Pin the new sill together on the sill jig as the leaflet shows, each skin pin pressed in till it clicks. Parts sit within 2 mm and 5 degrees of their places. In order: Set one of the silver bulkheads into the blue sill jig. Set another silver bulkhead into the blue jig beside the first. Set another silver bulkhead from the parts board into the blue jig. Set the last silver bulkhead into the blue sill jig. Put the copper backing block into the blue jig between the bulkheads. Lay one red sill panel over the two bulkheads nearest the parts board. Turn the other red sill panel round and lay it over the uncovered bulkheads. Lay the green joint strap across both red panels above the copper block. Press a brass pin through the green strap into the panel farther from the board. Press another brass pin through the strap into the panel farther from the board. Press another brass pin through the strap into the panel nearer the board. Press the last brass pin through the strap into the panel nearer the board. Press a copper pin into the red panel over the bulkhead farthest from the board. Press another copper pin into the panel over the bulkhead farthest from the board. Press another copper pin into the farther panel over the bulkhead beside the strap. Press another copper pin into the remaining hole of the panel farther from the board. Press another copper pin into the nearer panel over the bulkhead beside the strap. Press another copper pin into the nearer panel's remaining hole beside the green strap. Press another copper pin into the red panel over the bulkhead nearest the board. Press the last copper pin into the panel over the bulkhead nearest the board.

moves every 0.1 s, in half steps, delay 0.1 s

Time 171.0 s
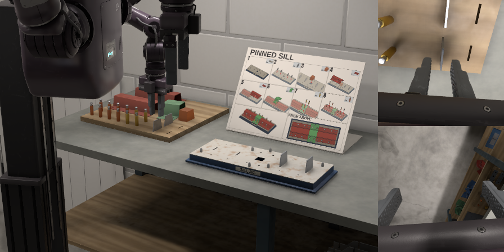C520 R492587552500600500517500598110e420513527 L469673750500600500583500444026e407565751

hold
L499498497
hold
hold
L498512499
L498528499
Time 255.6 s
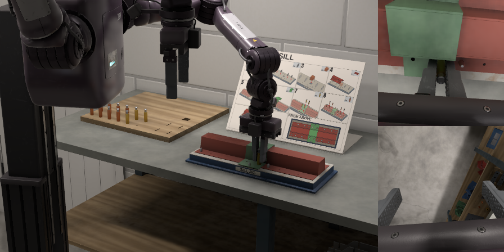C520 R492594552500600500518500598110e419519526 L547680665500600500584500445011e512577721

hold
L497496501
hold
hold
hold
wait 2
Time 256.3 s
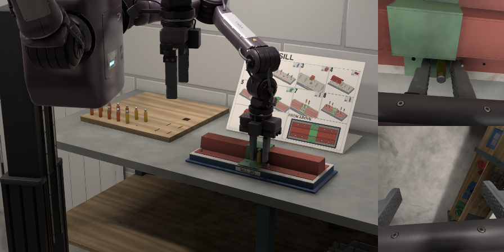C520 R492594552500600500517500598110e420519526 L547680665500600500584500445027e512577721

L497476501
L497450501
L494432506
L486426512e487464521
L473444531e476462536
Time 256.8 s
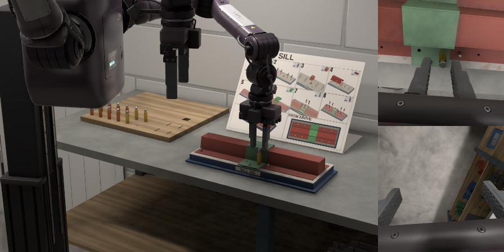C520 R492594552500600500518500598110e419520527 L546666667500600500584500445027e510571725

L458470551e465468550
L443488570e451484566
L433500581e440502573
L428506586
L428504586
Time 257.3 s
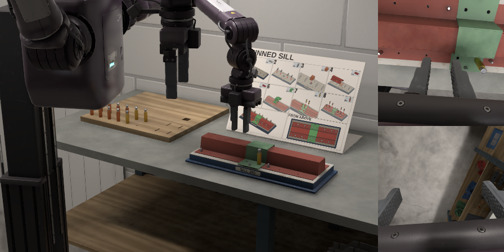C520 R492594552500600500517500598110e419520527 L530663685500600500584500445027e494568744

L428504586
L430504584
L430504584
L428504584500502500500
L429504582
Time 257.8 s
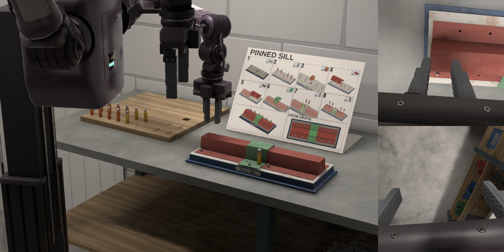C520 R492594552500600500517500598110e420520527 L511664709500600499583500444027e462578760

L428504584e375518516
L428504584e377494504
L428504586e380476494
L431502583e392456482
L428504584e405442475
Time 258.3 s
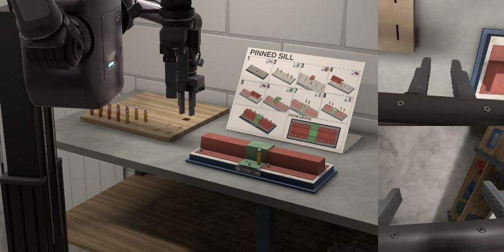C520 R492594552500600500517500598110e420519527 L491666732500600499583500444027e426575760

L430504584502502501500e417440471
L430502584
L430502584
L428504584
L431504581e447484468
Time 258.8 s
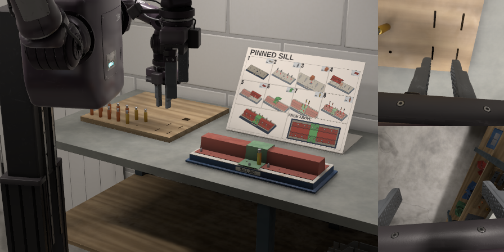C520 R492594552500600500517500598110e420520527 L471667756500600500583500444027e406563750

L433504575e461490472
L447510560
L460518544e496488494
L479522527e510486503
L490522511e515488507
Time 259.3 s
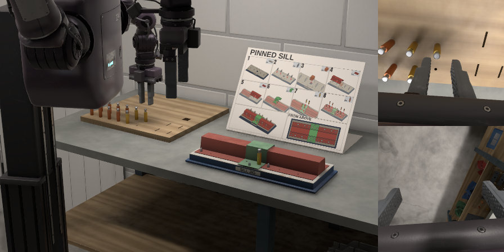C520 R492594552500600500517500598110e420520527 L459671771500600500583500444027e402560746

L496512501
hold
hold
hold
hold
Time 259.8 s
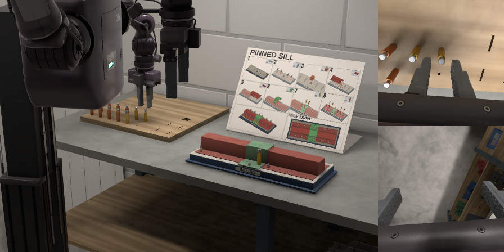C520 R492594552500600500517500598110e420520527 L458673771500600500583500444027e403560747

hold
L499500497
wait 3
L498512499
L498530499
L500540500
L500542500
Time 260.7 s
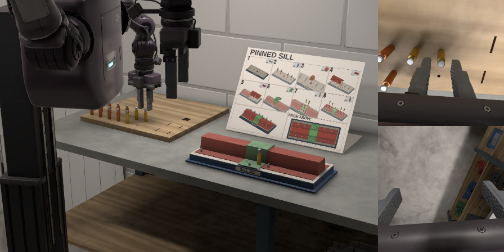C520 R492594552500600500517500598110e420520527 L458677771500600500583500444027e405562749

L498532499
L499520497
hold
hold
L498498499501500498473
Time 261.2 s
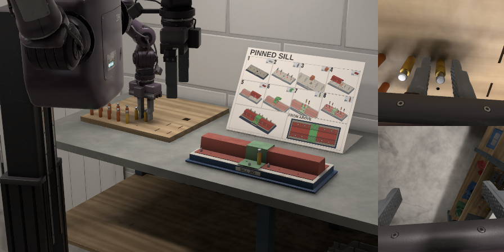C520 R492594552500600500517500598110e420520527 L459684771500600500583500444027e408564751

hold
hold
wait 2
L497498497
hold
hold
